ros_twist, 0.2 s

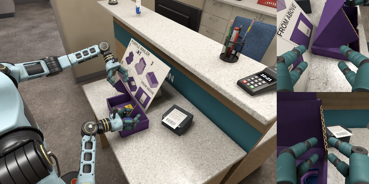R 495 -118 118, 97 -17 -16, -18 -98 0, 18, tips 18 -17 131, 19 17 131, -19 17 131, -19 -17 131. L 588 138 129, -5 -74 -67, -100 7 0, 62, tips 18 39 131, 19 -39 131, -19 -39 131, -19 39 131. Base. Camera 153 -554 746, 48 59 -65, 77 -64 0

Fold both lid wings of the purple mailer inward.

right_twist: {linear: {x: 0.000, y: 0.000, z: 0.000}, angular: {x: 0.00, y: 0.00, z: 0.00}}
right_gripper: {position: 0.010}
right_thumb: {thumb_x: 0.000, thumb_y: 0.010, thumb_z: 0.000}
right_index: {index_x: 0.000, index_y: -0.012, index_z: 0.000}
right_middle: {middle_x: 0.000, middle_y: -0.011, middle_z: 0.000}
right_ring: {ring_x: 0.000, ring_y: 0.013, ring_z: 0.000}
left_twist: {linear: {x: -0.014, y: -0.025, z: -0.002}, angular: {x: 0.00, y: 0.00, z: 0.00}}
left_gripper: {position: 0.062}
left_thumb: {thumb_x: 0.000, thumb_y: 0.000, thumb_z: 0.000}
left_index: {index_x: 0.000, index_y: 0.000, index_z: 0.000}
left_middle: {middle_x: 0.000, middle_y: 0.000, middle_z: 0.000}
left_ring: {ring_x: 0.000, ring_y: 0.000, ring_z: 0.000}
cmd_vel: {linear: {x: 0.000, y: 0.000}, angular: {z: 0.00}}
